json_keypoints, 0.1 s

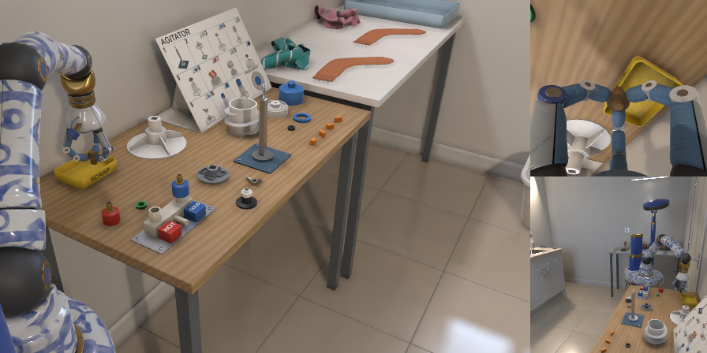R 614 -43 74, 0 -1 -100, 65 76 -1, 22, tips 0 -20 132, 16 10 132, -16 9 132. Base. Camera -594 -274 751, 84 -14 -53, -15 -99 2
{"arm": {"points": [614.0, -41.4, 194.3, 600.4, -59.1, 74.6, 627.7, -27.1, 74.1], "thumb": [0.0, -19.6, 131.9], "index": [16.0, 9.6, 132.1], "middle": [-16.2, 9.3, 132.0]}, "base": [0.0, 0.0, 0.000]}

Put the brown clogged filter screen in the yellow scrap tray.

{"arm": {"points": [654.2, -12.8, 186.1, 646.4, -24.4, 66.1, 664.2, -4.1, 66.0], "thumb": [0.0, -15.7, 129.9], "index": [9.3, 5.4, 128.1], "middle": [-10.4, 6.1, 128.8]}, "base": [0.1, 0.0, 0.000]}
